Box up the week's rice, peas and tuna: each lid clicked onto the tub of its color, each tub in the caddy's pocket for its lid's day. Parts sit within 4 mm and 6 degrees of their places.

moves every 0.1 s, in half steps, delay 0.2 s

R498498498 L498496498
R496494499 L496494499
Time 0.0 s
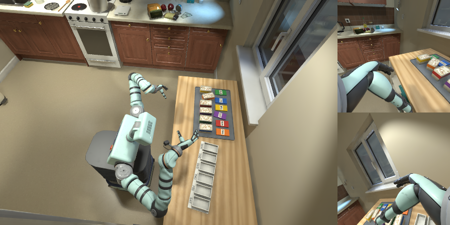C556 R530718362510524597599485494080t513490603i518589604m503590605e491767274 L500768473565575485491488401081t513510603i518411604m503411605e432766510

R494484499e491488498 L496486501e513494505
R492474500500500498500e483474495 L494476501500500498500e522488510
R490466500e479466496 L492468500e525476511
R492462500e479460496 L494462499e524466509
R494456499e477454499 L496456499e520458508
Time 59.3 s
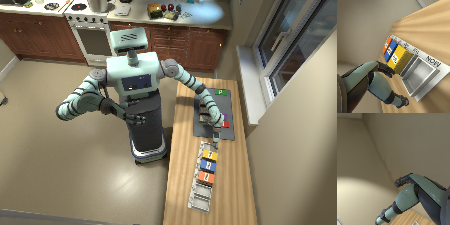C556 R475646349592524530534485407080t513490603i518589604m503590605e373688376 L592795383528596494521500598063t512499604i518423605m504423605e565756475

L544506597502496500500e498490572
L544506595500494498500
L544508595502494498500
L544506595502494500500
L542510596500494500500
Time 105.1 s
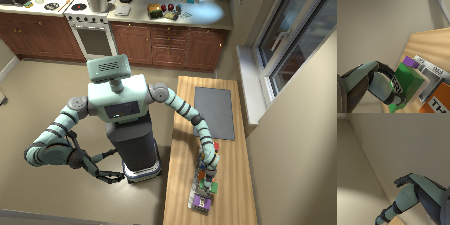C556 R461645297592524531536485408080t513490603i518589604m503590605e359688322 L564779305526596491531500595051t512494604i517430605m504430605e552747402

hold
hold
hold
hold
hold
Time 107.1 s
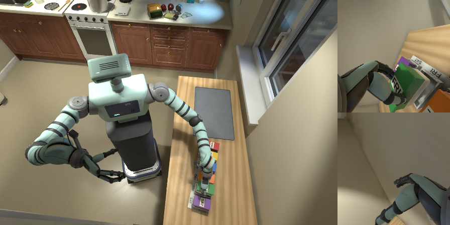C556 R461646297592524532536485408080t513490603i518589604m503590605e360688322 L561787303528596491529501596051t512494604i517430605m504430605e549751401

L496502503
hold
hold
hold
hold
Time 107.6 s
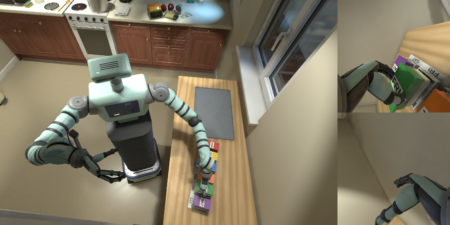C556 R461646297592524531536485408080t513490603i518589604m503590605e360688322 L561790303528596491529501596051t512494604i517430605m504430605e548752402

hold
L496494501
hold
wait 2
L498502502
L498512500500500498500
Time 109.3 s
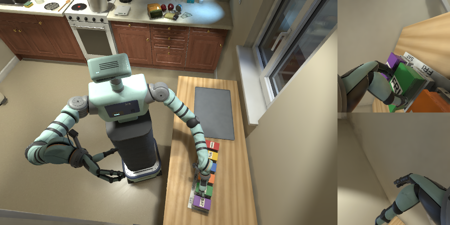C556 R461645297592524531536485408080t513490603i518589604m503590605e360688322 L561799303529595491529501596056t511497604i517428605m504428605e545755401

Lt503474497i500516499m500509499
Lt503471496i500518498m500510499
Lt501486499i500509499m500505499
Lt500501500i500499500m500499500
L498496502t500502500m500498500
L498494502t500502500i500498500m500498500
L498484502t500502500i500498500m500498500
L498466500t500502500i500497500m500497500
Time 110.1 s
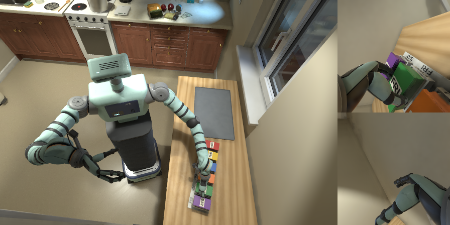C556 R461646297592524531536485408080t513490603i518589604m503590605e360688322 L561800303529595491529500596056t512496604i518428605m504428605e545755401

L496442503t500501500i500497500
L493416507t501500500
L485408526t501504500i500494500m500495500
L473418548t501509500i500493501m500490500
L465434566i500493500
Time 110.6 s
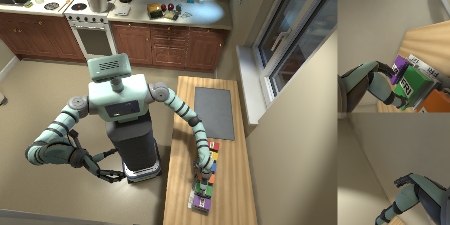C556 R461646297592524532536485408080t513490603i518589604m503590605e360688322 L560788303529595490529501596061t512498604i518425605m503425605e549751402

L457452578502500502500i500495500e520492559
L459470572m500498500
L470484551
L482494532
L489496517
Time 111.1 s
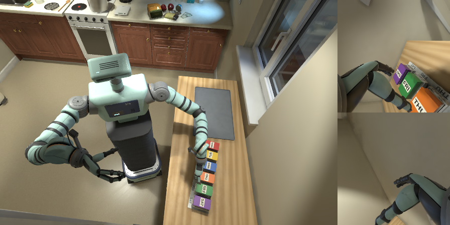C556 R461645298592524532536485408080t513490603i518589604m503590605e360688322 L551772320529595490529501596080t513507604i518414605m503415605e555747416

L493496507
hold
hold
hold
hold
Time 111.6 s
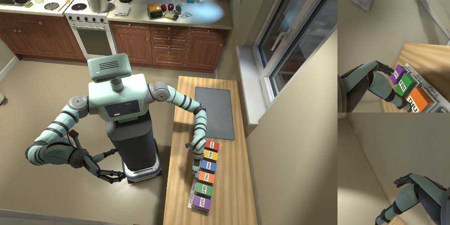C556 R461646297592524532536485408080t513490603i518589604m503590605e360688322 L548772324529595491529500596080t513507604i518414605m503415605e556747420

hold
hold
hold
hold
hold
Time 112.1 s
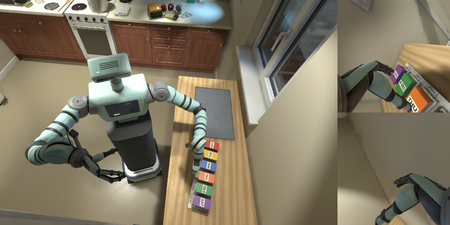C556 R461646297592524531536485408080t513490603i518589604m503590605e360688322 L548772325529595491529500596080t513507604i518414605m503415605e556747420

hold
hold
hold
hold
hold
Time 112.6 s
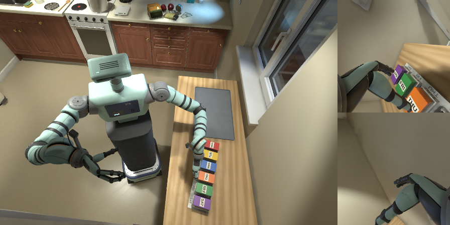C556 R461646297592524532536485408080t513490603i518589604m503590605e360688322 L548772325529595491529500596080t513507604i518414605m503415605e556747420

done
